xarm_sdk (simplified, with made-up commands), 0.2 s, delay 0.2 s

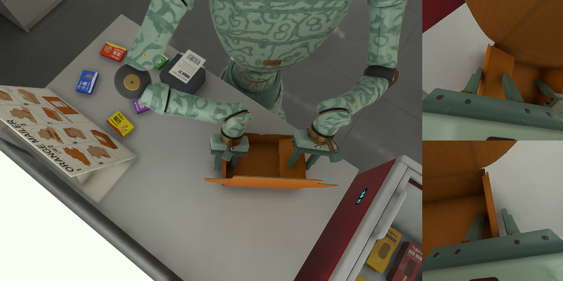R 462 -164 22, 47 -15 -87, -6 -99 13, 40. L 477 65 80, 43 -22 -88, -9 -97 20, 45. Base. Camera 687 -222 970, -31 2 -95, 3 100 1
right.set_servo_cartesian([461.6, -163.7, 22.3, 171.2, -28.2, 0.9])
right.set_gripper_position(307)
left.set_servo_cartesian([476.6, 64.9, 80.1, 166.9, -26.0, 0.3])
left.set_gripper_position(346)
base.move(0.0, 0.0, 0.0)

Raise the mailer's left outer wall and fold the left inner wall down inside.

right.set_servo_cartesian([464.4, -161.5, 20.2, 178.2, -30.5, -2.9])
right.set_gripper_position(232)
left.set_servo_cartesian([479.3, 72.8, 84.9, 136.7, -20.0, 11.7])
left.set_gripper_position(454)
base.move(0.0, -0.1, 0.0)
